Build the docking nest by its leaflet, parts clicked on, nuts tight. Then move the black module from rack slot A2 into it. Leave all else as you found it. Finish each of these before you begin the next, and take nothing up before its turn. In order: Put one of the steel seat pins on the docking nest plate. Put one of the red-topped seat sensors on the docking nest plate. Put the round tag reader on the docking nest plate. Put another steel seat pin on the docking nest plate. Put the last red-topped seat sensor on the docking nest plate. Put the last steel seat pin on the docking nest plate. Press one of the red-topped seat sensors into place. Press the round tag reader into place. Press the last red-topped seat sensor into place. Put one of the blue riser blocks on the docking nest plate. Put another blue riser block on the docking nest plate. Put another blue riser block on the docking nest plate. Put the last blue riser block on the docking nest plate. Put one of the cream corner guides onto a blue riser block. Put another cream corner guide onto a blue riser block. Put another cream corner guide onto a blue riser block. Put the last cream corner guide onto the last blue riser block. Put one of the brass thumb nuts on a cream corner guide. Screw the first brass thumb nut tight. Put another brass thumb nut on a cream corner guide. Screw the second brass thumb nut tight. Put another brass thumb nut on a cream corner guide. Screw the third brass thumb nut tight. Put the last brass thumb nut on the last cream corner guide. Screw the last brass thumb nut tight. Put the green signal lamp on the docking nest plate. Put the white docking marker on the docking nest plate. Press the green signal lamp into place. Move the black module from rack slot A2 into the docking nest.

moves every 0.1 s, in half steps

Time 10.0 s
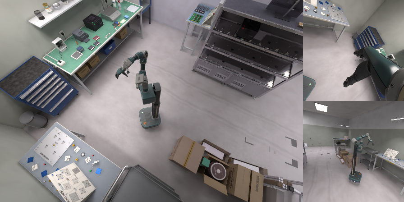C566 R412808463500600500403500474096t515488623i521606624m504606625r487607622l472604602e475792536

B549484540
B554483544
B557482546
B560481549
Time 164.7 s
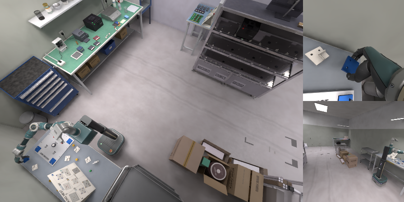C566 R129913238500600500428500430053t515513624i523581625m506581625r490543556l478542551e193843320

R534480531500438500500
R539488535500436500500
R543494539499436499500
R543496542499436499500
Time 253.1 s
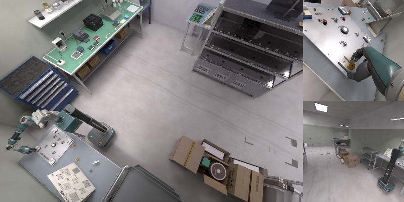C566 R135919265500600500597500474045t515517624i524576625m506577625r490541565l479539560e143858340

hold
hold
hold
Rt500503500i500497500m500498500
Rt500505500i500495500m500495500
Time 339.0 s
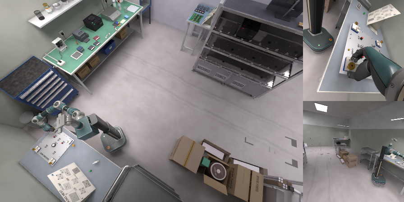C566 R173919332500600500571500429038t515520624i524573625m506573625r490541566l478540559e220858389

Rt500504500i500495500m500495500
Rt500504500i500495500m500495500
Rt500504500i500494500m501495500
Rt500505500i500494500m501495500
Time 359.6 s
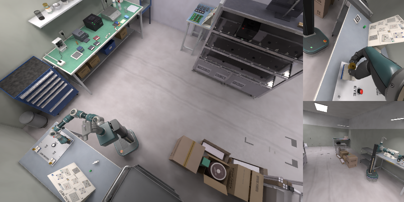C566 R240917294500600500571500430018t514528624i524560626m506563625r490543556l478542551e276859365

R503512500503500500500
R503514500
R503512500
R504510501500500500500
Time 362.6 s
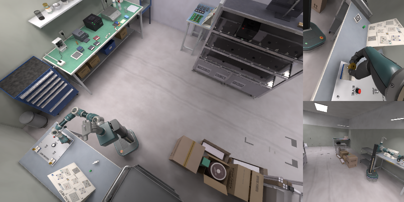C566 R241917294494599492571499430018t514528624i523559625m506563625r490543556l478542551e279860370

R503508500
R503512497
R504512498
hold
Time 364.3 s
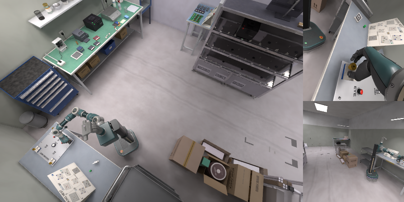C566 R241920294494599492571499429037t514519625i523571626m506572626r490542559l478540553e279861370

Rt501498500r500498505
Rr500500504
Rr500501503l500500502
Rr500500502
Rr500500502l500500502
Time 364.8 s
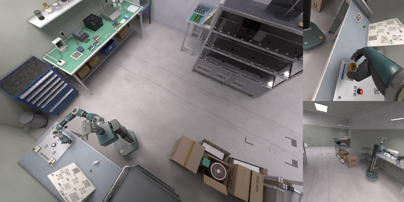C566 R241920294493599492571499429044t515517625i524576626m506577626r490541565l478539559e279861370

hold
Rr500500501
R507498495
R509496490
R518496486
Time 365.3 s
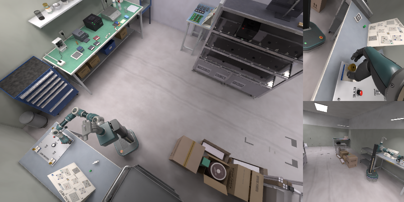C566 R241920293493599492571499429044t515517625i524576626m506577626r490541566l478539559e279861370

R525498487
R526500492501500499500e502492507
R525498493e500496503
R524498492t501506500e502496504
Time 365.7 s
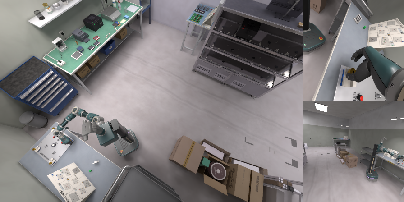C566 R245919292494600492571499429051t515511625i523576626m506577626r490541566l478539559e279860371

R521500489t501508500e500500500
R518498483t500510499e498500496
R515498481501500499500t499511499e497506489
R509498478t497512499
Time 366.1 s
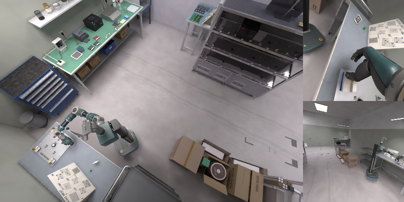C566 R248920290495600493570499429046t520515625i523576626m506577626r490541566l478539559e279860371

R502498477t495511499
R496498478t493508499
R492498479500498500500t490504499
R486500485t491499499
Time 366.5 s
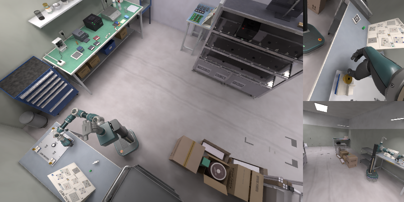C566 R248919286495600493570499429035t517527623i524576626m506577626r490541566l478539559e278861367

R484500494t493495500
R484500499t495492501
R486500504t498492501
R486500506503500500500t500490501
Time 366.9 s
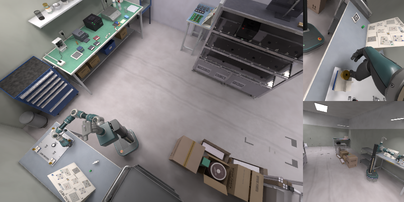C566 R244919285495600493571499430037t509525623i523576626m506577626r490541566l478539559e277861365

R486500512t502489501
R491500516t504489501
R497500519t505491501
R502500518t507494501
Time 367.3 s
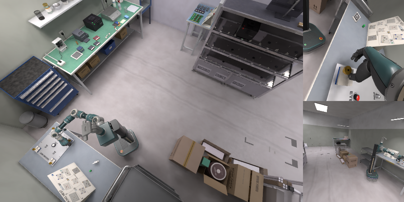C566 R242920288495600494571499429048t510514624i523576626m506577626r490541566l478539559e277861365

R507498517501500499500t508497501
R512498516t508500501
R516498512t505503500
R517500508t503504500
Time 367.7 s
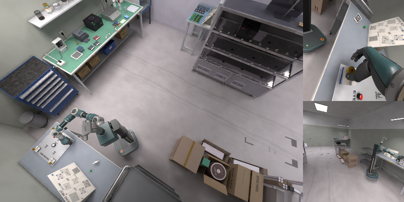C566 R243919291496600495571499429050t518511625i524576626m506577626r490541566l478539559e278861368

R519500503t501505500
R520498499501500499500t500506500
R519498493t499506500
R518498489t498507500
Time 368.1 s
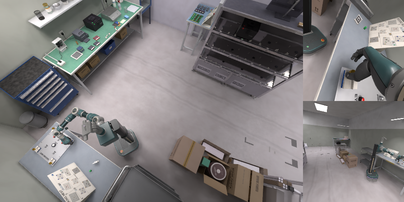C566 R247920291497600496571499429047t519514625i523576626m506577626r490541566l478539559e279861369

R513498485t497507499
R510498482t496506499
R506498478500500500500t495506499
R502498477t493506499
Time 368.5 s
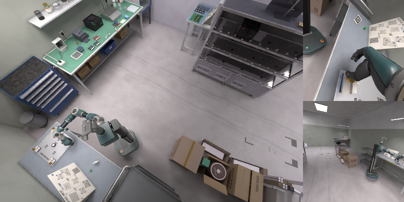C566 R248920289497600496570499429043t521519624i523576626m506577626r490541566l478539559e278861368

R495498479t491505499e489496477
R488498481500498500500t490501500
R484500485t490497500
R483500492t492494500
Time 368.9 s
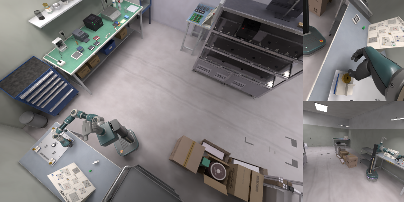C566 R247919285498600496571499430036t514526623i523576626m506577626r490541566l478539559e277861364

R482500500501500501500t495492500
R485500505503500500500t497491501
R485500511t500490501
R489498512t503492501
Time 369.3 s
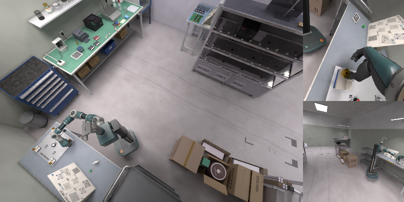C566 R243920286498600497571500429043t508519624i523576626m506577626r490541566l478539559e276861362

R492498515t504493501
R497500516t506495501
R501500520t507497501
R507500519501500499500t507498501
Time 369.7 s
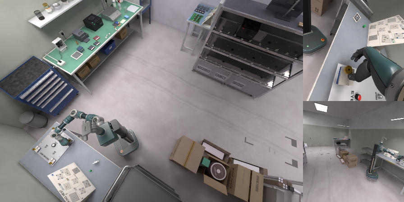C566 R242920289498600497571500430049t511513624i523576626m506577626r490541566l478539559e276860363

R512498516t508500500
R516498512t507502500
R519498506t505505500
R519498503501502499500t502506500
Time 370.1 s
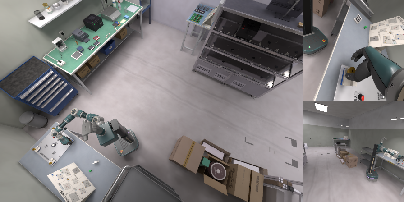C566 R244920292499600498571499430049t518512625i523576626m506577626r490541566l478539559e277860367

R520498496t501506500
R518500492t499506499
R518500489t498506499
R515498486t497507499
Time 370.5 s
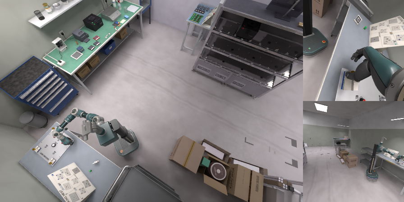C566 R247920291499600499570499429047t520515624i523576626m506577626r490541566l478539559e278860368

R510498482t496507499
R506498478503498500500t495507499
R502498477t493506499
R494498476t492504500
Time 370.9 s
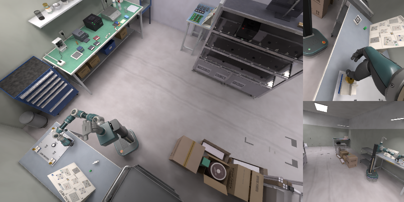C566 R248920288500600500571500429040t521521624i523576626m506577626r490541566l478539559e277861365

R488500484500500500500t490500500
R484500488t491497500
R483500495t493494501
R483500501t495492501
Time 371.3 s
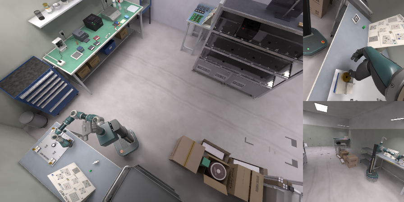C566 R245920285500600500571500429037t511525623i523576626m506577626r490541566l478539559e276861361

R482500505t498490501
R484500509t500490501e495494490
R487500515t502490501
R492498515t504491501
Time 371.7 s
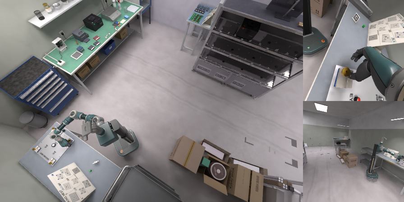C566 R242920287500600500571500429046t509516624i523576626m506577626r490541566l478539559e275860360

Rt505495500
Rt506497500
Rt507497500
Rt507498500
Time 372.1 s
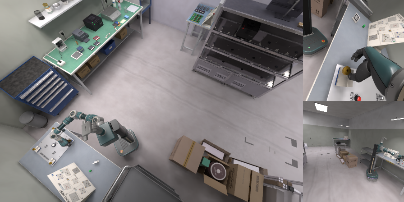C566 R242920287500600500571500430047t511514624i523576626m506577626r490541566l478539559e276860361

Rt508499501
R503498508
R504498514t508502501
R507500519t508503500
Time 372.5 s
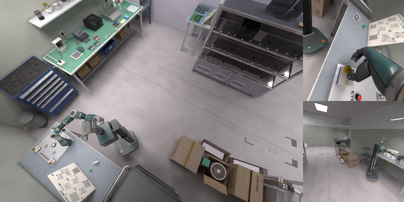C566 R241919289500600500571500430049t514512625i523576626m506577626r490541566l478539559e276860361

R511500518t508505500
R515500513
R519498509t504507499
R521498503t502507499
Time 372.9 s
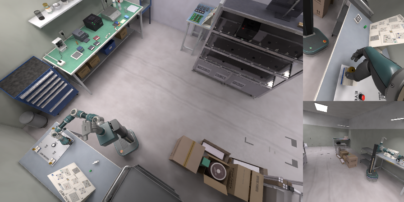C566 R244920292500600500571500429046t521515625i523576626m506577626r490541566l478539559e277860365

R520498499t499506499
R518498495t498506499
R518498492t497506500
R515498486t496506500
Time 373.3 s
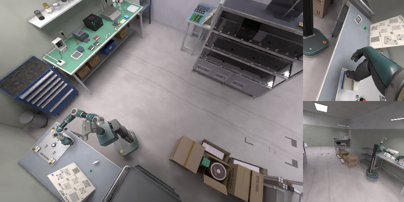C566 R247919291500600500571500429042t520520624i523576626m506577626r490541566l478539559e278860367

R512500484t495503500
R508500483t494502500
R505500480t493501500
R497498479t492501499
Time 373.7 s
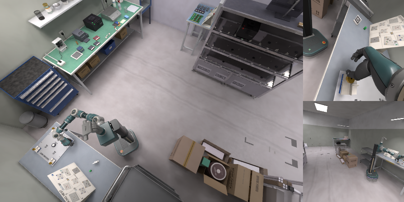C566 R249920288500600500571500429040t520522624i523576626m506577626r490541566l478539559e277861365

R492498482t491499499
R487500488t491496500
R484500491t492493500
R483500498t494491501
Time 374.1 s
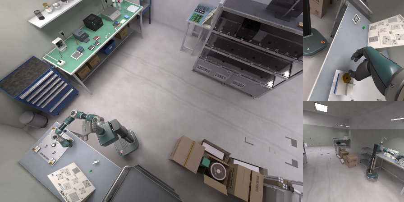C566 R246919285500600500571500429038t512524623i523576626m506577626r490541566l478539559e276861362

R482500502t496490501
R483500507t499490501
R485500511t502490501
R489500515t504492501
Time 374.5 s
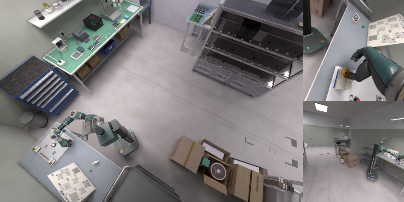C566 R242920286500600500571500430047t509515624i523576626m506577626r490541566l478539559e276861360

R494500516t505494500
R498498517t505498500e502492510
R502498518t506498500
R507498519t508497501
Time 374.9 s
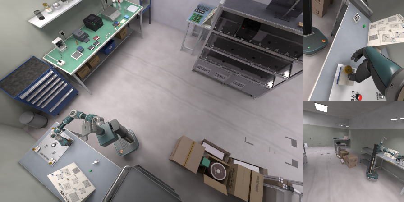C566 R242920289500600500571500430049t511513624i523576626m506577626r490541566l478539559e276860362

R514500518
R518500513t507503500
R519498506t505505500
R518498500t502505500
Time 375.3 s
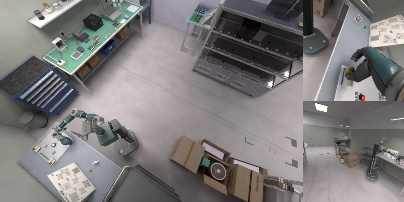C566 R244920292500600500571500429049t519512625i523576626m506577626r490541566l478539559e277860366

R520498496t501506500
R519500493t499506500
R516498491t498506500
R513498485t497506499
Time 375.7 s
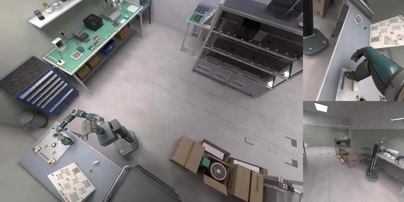C566 R247920291500600500571500429047t520515625i523576626m506577626r490541566l478539559e278860367

R509498481t496507499
R506498478t495506499
R500498479t493505499
R495498479t491503499
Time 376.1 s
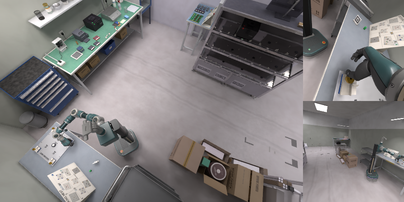C566 R248920288500600500570500429041t521521624i523576626m506577626r490541566l478539559e277861365

R488498484t490500500
R484500488t490497500
R483500495t492494501
R483500501t495492501
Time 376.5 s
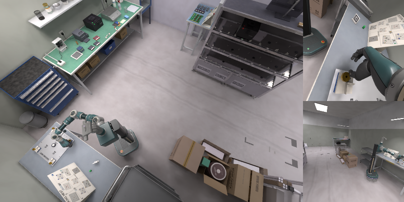C566 R245920285500600500571500429037t511524623i523576626m506577626r490541566l478539559e276861361

R485500505t498491501
R488500508t501491501
R489500512t502491501
R492500517t504491501
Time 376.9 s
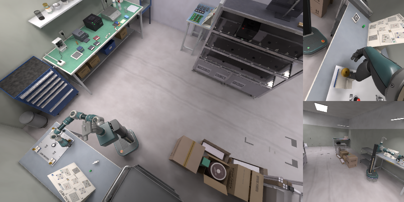C566 R243920286500600500571500430042t509519624i523576626m506577626r490541566l478539559e276861360

R495500520t505492501
R501500520t507494500
R505498518t508496500
R511498518t508499500
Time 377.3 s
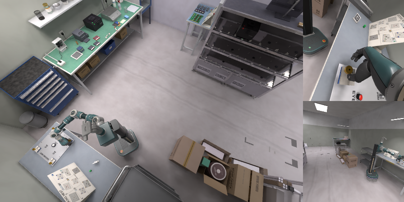C566 R242920290500600500571500430051t513510624i523576626m506577626r490541566l478539559e276861362

R515498513t507502500
R517498508t504504500
R519500503t502505500
R520500499t501506500e503492511
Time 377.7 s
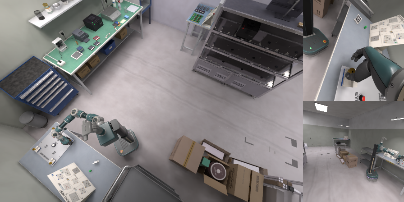C566 R244920292500600500571500429049t519512624i524576626m506577626r490541566l478539559e277861366

R520498496t499506500e500494506
R516498491t498506500
R515498486t497507500
R512498481t496508500
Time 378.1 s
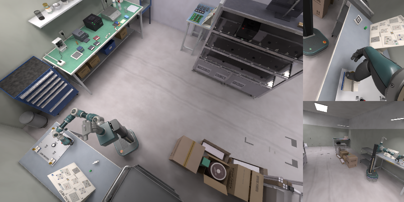C566 R248920290500600500571500429047t519515625i523576626m506577626r490541566l478539559e277860367

R507498480t495507499
R503498479t494507499
R495498479t492505499
R489498482t491502500
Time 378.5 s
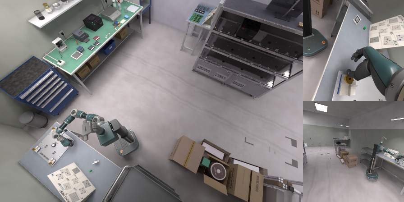C566 R248919287500600500571500429037t518525624i523576626m506577626r490541566l478539559e277860364

R485500487t491498500
R485500492t493494500
R484500497t495492500
R485500502t497491501
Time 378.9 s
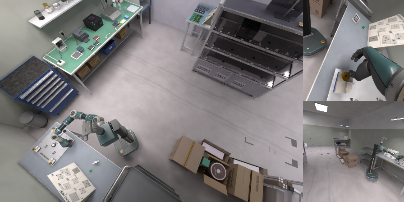C566 R245919285500600500571500429038t511524623i523576626m506577626r490541566l478539559e276861361

R485500508t499490501
R486500512t501490501
R489500515t503491501
Rt505493501
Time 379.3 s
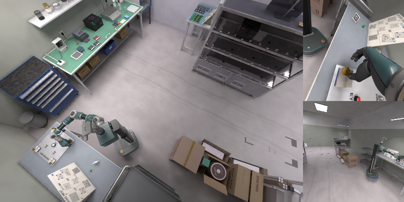C566 R242920287500600500571500429047t510515624i523576626m506577626r490541566l478539559e276861360

Rt506496500
Rt506497500
Rt506498500
Rt506500500
R503500505t506502500
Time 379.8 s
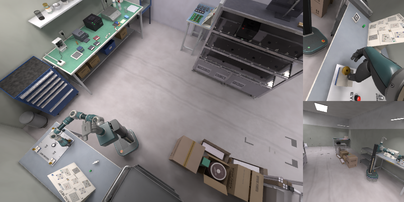C566 R242920287500600500571500430049t512513624i523576626m506577626r490541566l478539559e276861360

R503500511t507502500
R505498518t507503501
R508498518t508503501
R514498515t508505500
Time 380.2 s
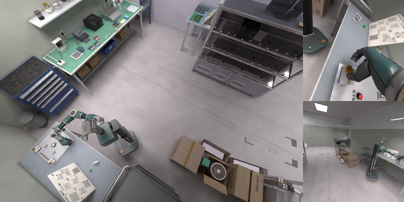C566 R242920290500600500571500430049t515512625i523576626m506577626r490541566l478539559e276861363

R518500510t506506500
R520500507t504507500
R520498502t502508500
R521498497t501508499
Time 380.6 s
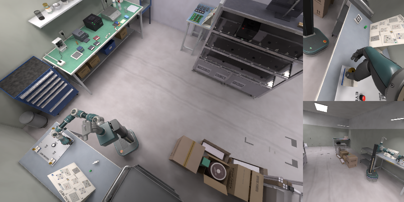C566 R245920292500600500571500429046t520516625i523576626m506577626r490541566l478539559e277861366

R519498493t499508499
R516498491t497505499
R515498486t496504499e497496495
R516498488t495503499
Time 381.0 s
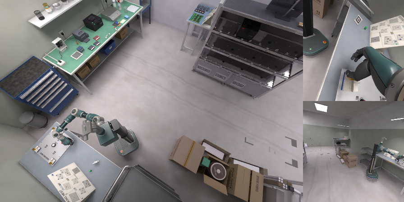C566 R247920291500600500571500429042t521520624i523576626m506577626r490541566l478539559e278860367

R522494496t494502500
R516494509t494500500
R498494523t497498500
R480498525t500496501
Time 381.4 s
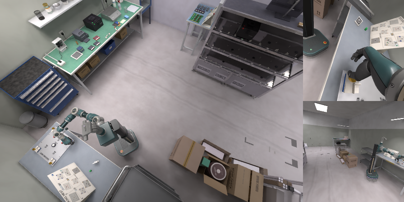C566 R249919293500600500571500429041t514520624i523576626m506577626r490541566l478539559e278860369

R468500517
R466500505
R466498491t500499500
R474500490
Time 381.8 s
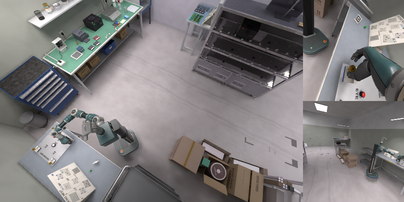C566 R241919293500600500571499429044t515517625i523576626m506577626r490541566l478539559e277860366

R484502497
R493502505
hold
R503500500
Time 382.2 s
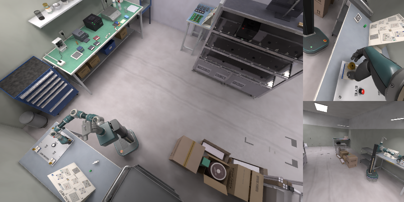C566 R240920294500600500571500429045t515517625i523576626m506577626r490541566l478539559e277860364

hold
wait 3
R503496500
hold
hold
